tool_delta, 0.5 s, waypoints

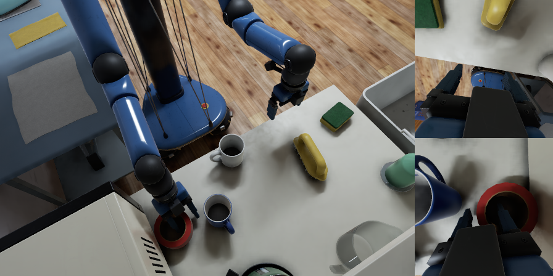R -124 830 153, 30 87 -40, -80 0 -60, 58. L 197 767 495, 0 100 0, -87 0 -49, 94. Camera 859, -6 89 46, 100 7 0

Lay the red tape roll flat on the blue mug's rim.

R500500500501500499460 L500500500
